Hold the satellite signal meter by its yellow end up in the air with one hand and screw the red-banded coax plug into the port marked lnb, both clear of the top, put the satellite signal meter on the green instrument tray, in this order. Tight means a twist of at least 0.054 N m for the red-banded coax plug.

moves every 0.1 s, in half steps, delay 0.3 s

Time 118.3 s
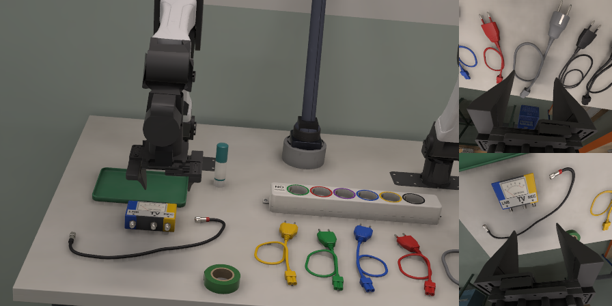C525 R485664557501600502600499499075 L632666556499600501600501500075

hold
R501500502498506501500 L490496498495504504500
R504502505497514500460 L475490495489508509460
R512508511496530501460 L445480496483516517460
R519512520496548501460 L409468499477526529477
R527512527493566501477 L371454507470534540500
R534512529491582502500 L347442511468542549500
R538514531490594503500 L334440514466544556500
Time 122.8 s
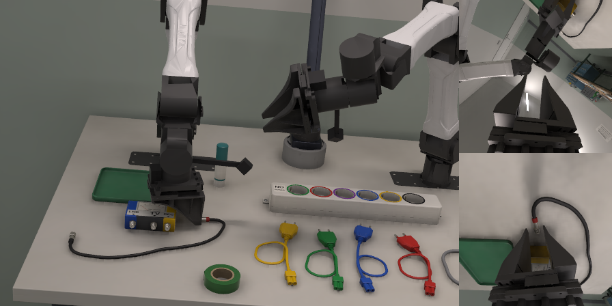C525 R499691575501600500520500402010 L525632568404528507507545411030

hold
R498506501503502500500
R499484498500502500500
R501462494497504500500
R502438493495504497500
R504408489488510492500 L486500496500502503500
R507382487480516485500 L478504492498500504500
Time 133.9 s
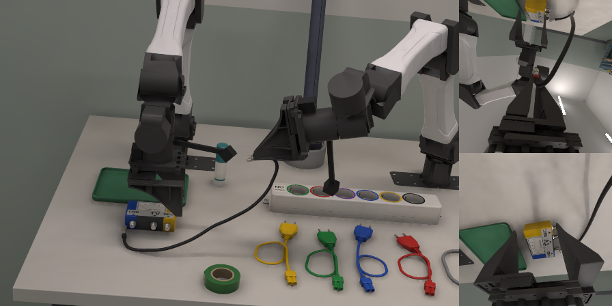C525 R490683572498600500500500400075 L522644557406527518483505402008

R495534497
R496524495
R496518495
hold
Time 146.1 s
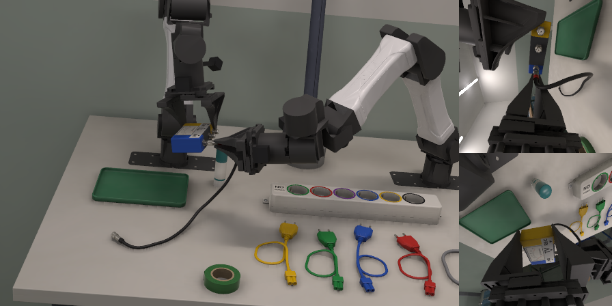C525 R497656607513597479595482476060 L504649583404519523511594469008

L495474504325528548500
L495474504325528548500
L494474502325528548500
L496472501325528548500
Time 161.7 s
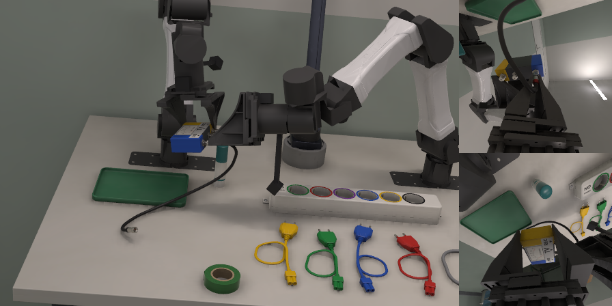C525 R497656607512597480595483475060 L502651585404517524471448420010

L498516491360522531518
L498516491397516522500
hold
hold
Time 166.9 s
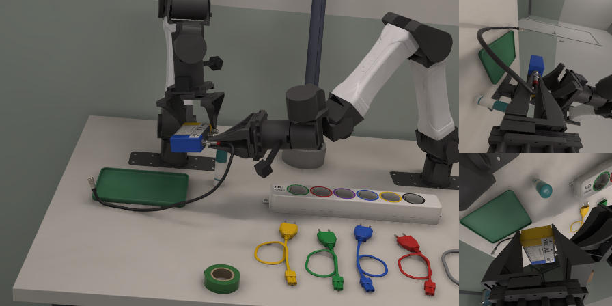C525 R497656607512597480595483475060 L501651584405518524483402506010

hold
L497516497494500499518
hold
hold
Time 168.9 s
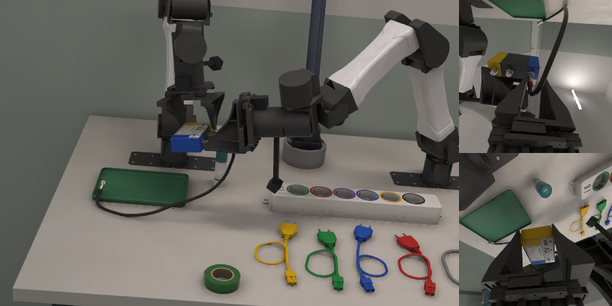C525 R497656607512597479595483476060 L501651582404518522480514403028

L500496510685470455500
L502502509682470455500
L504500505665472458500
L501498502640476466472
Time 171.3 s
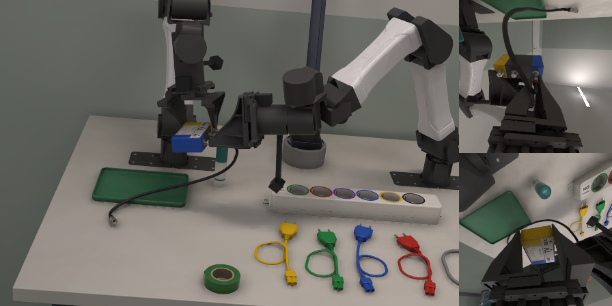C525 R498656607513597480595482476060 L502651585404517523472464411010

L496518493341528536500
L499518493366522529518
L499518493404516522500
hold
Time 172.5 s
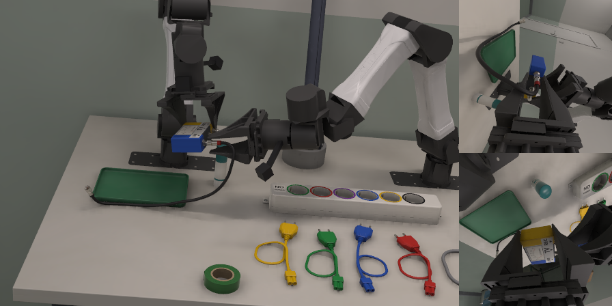C525 R497656607513597480595483476060 L501652584405518524479403489028

L504522502680466451500
L507526505686466449500
L505524506689466450500
L506520511690468448500
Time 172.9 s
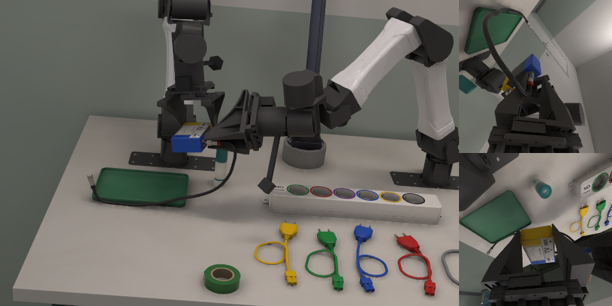C525 R497656607513597480595482476060 L501650582404517523472436428028

L506514511691468450500
L506506511690468451500
L504498507687468454500
L501490507684470456500
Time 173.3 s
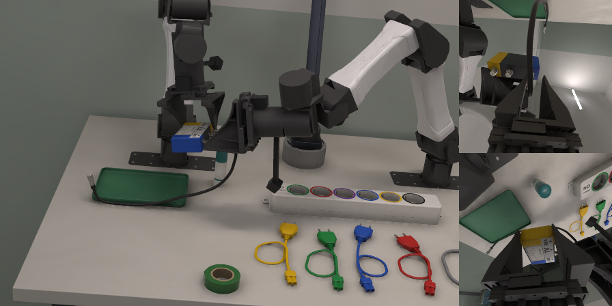C525 R497656607513597479595482476060 L501651582404517523480513403028

L502494509685468455500
L502500509682470455500
L501498504665472458500
L501500502640476466472
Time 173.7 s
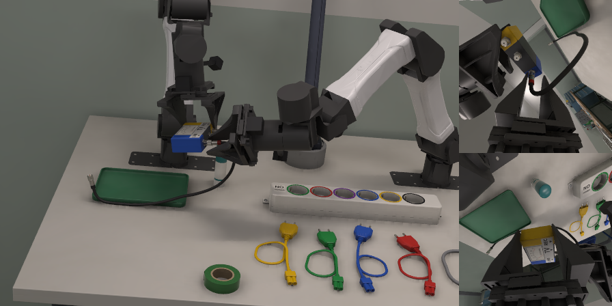C525 R497656607513597479595482476060 L502652583404518522502582443028

L503504500601484475500
L502506499
L500504497538496492500
L502498499514500499500
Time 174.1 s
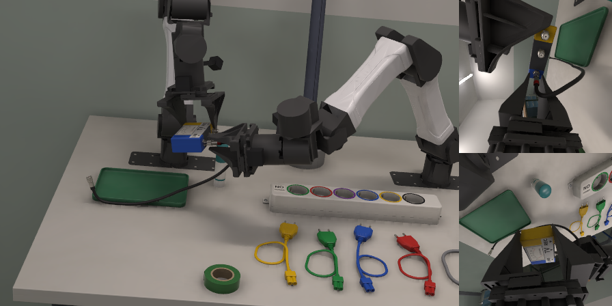C525 R497656607513597479595482476060 L502651584404519522521598507010

L498476501475506510500
L498458504434514523500
L495458507390520533500
L495466509357526539500
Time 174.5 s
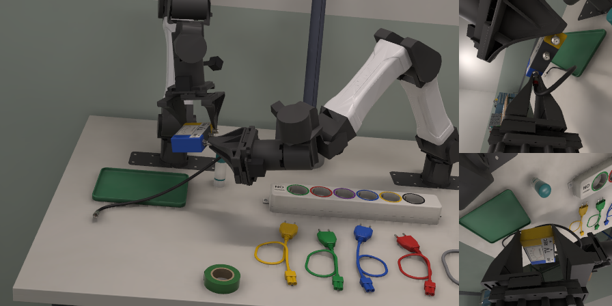C525 R498656607513597479595482476060 L502650583405519523524595519010

L500482510338530542500
L503494510328532542500
L501492507321534546500
L498488504316532550500
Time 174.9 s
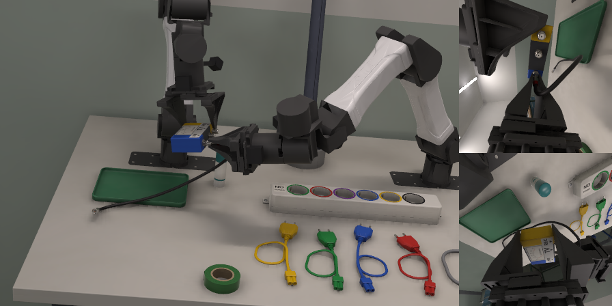C525 R497656607513597479595482476060 L501650584404518523511595470010

L497488503313532549500
L497488500311532550500
L497486497312532548500
L498484494312532548500
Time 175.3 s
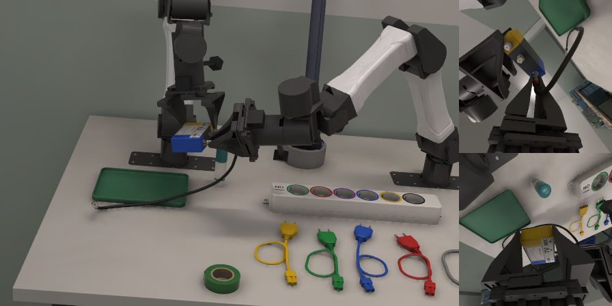C525 R498656607513597480595482476060 L502650585404517523487546412010

L498482494313530546500
L496486493313532546500
L495502494315532545500
L492516494321532540500
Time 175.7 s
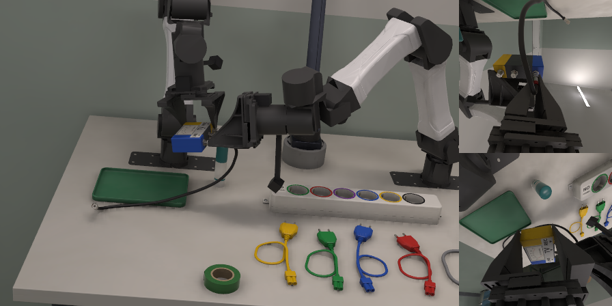C525 R497656608513597480596482476060 L502651585404517523472465411010

L495520494340528535500
L496520493366522529500
L496518493406514520500
L498518494438508512500
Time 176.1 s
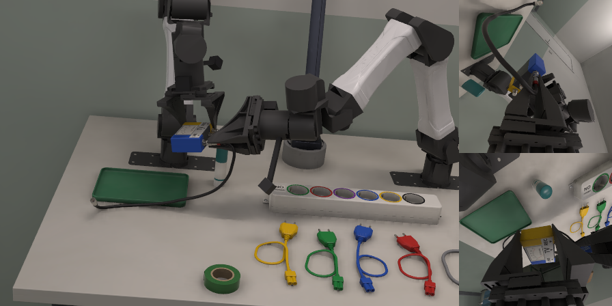C525 R497656607512597480596483476060 L501651585405517524475409468010

hold
hold
hold
hold
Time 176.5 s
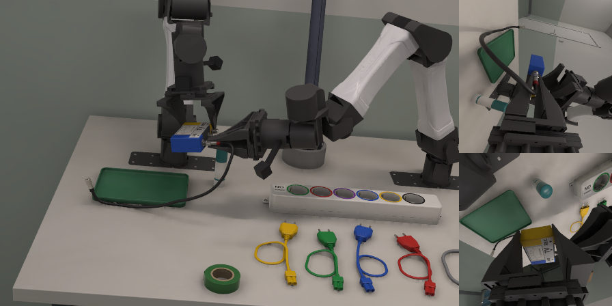C525 R497656607512597480596483476060 L501651584405518524483402505010

hold
hold
L499518496497498500518
hold
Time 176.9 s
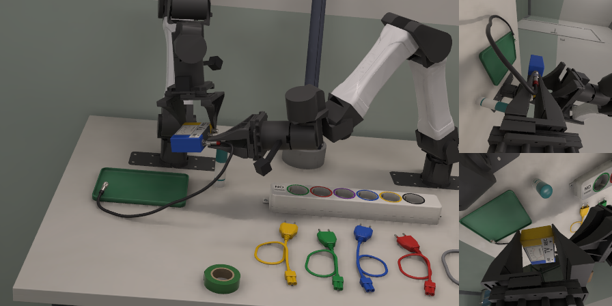C525 R497656607512597480596483476060 L501651584405518524483402508010

hold
hold
L499520498
L499504498517494496500
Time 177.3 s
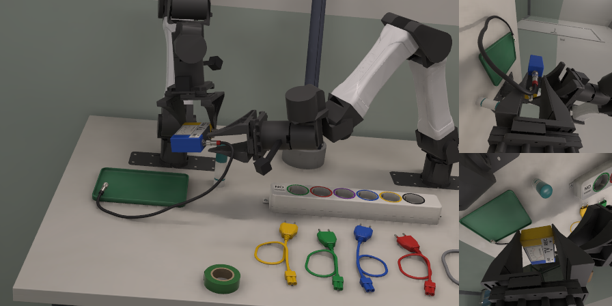C525 R497656607512597480596483476060 L501651584404518524484402509028

L499478496546488491500
L501468494584482483500
L502464493621478474500
L503472495646474466500
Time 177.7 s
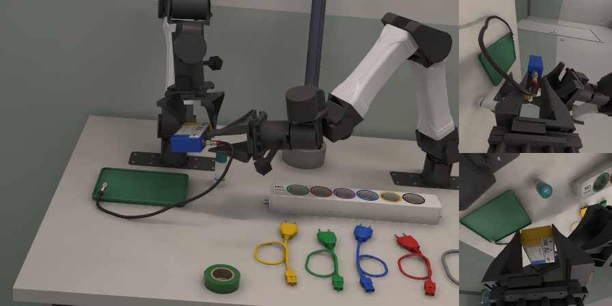C525 R497656607512597480596483476060 L501651584404518523483402504028

L503496497663470460500
L507516502677468454500
L511526504686468449500
L509524505689468450500
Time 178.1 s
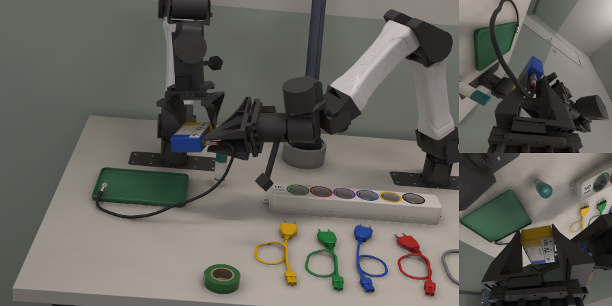C525 R497656607512597480596483476060 L500650583404517523474417451028

L506520508689468450500
L506514511689468450500
L506508511689466450500
L503498510685468452500
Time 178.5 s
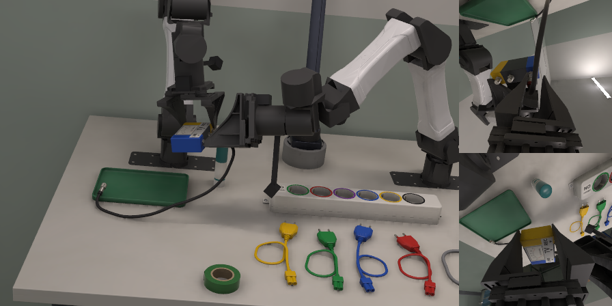C525 R497656607512597479596483476060 L501651582404517523474483405028

L501488507682468457500
L501492507684468456500
L503502510687468454500
L501502507674470457500
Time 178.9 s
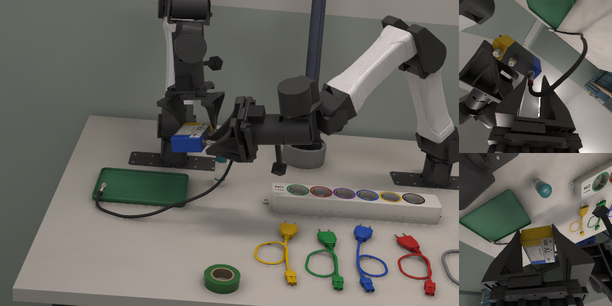C525 R497656607512597479596483476060 L501651582404518522493561421028

L500498503655474462472
L500500503621482471500
L501502502583488481500
hold
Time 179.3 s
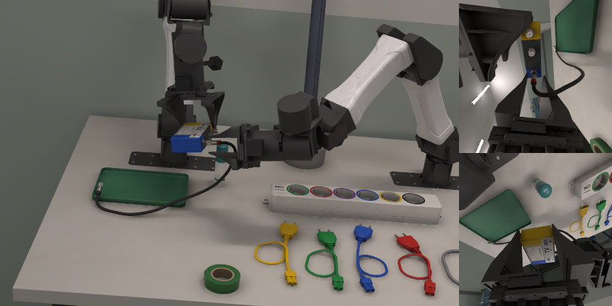C525 R497656607512597479596483476060 L502651583404519522516598487024

L500504500
L500488503494504505500
L499464506454510517500
L498458507410518529500
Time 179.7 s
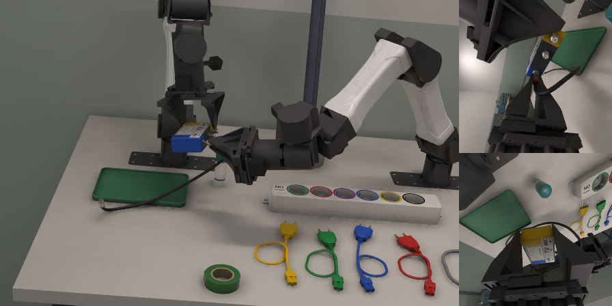C525 R497656607513597479596483476060 L502651583404519522524595519010

L495462509373524537500
L498474510347528540500
L503492513332532541500
L502496512324534543500
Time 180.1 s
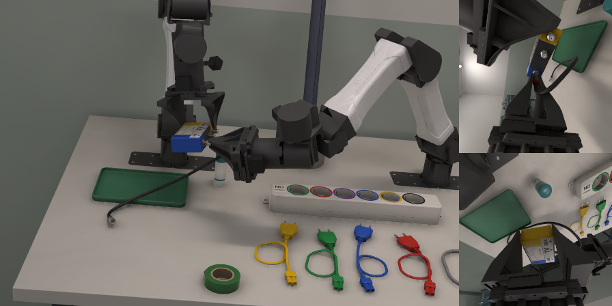C525 R497656607512597479596483476060 L501650584404518523518598495010

L499492506317534548500
L498490504313534549500
L498490501313534549500
L499488498312532548500
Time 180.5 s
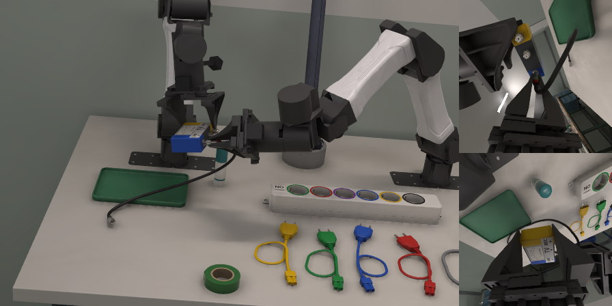C525 R497656607512597480595483476060 L502650585404518522496570429010

L499488496312532548500
L498486494312532548500
L498484494313532546500
L498496494316532544500
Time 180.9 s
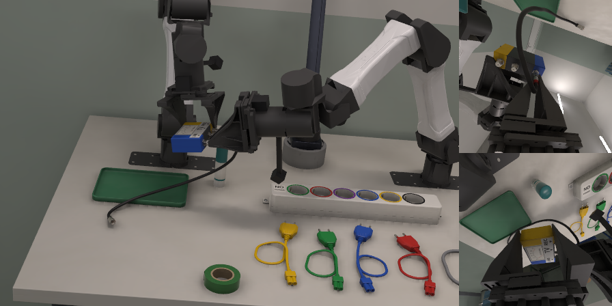C525 R497656607513597480595483476060 L502650585404517523476495403010

L495516494320532541500
L496522493331528537500
L499522493352524533500
L501520492385518524500
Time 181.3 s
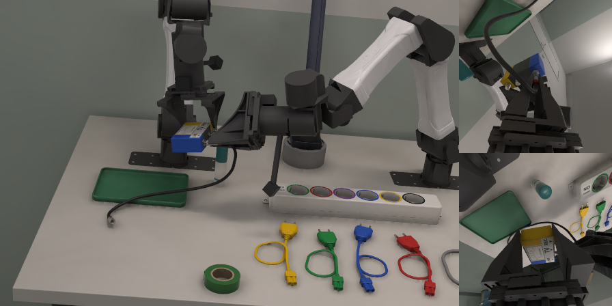C525 R497656607512597480595483476060 L502651585404516524472423442010

L499520493422512515500
hold
hold
hold
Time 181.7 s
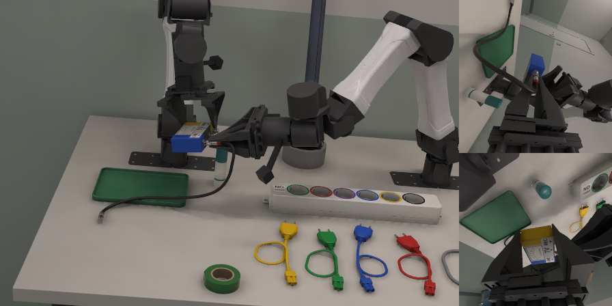C525 R497656607513597480595483476060 L502651585405517524481402498010

hold
hold
hold
hold
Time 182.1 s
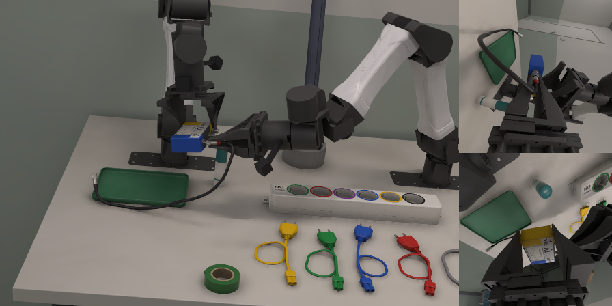C525 R497656607512597480595483476060 L502651584405518524483402508010

L500518497497498500518
hold
hold
hold
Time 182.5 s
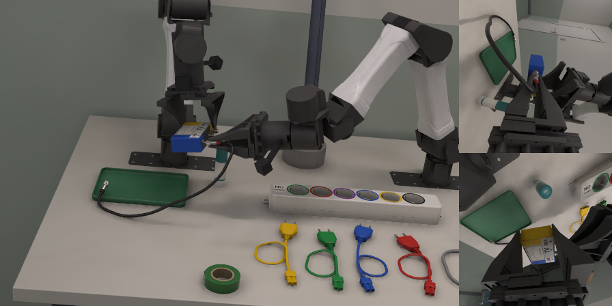C525 R497656607512597480595483476060 L502651584405518524483402508010

L500514497507496496500
L499490498533492493500
L499470496568486486500
L502466493608480477500
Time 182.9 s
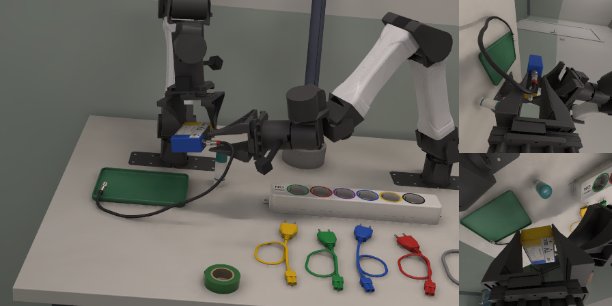C525 R497656607512597480595483476060 L501651584404518524484402509028

L502468490637474468500
L502488493659470461500
L503514497674468454500
L508526501683466449500
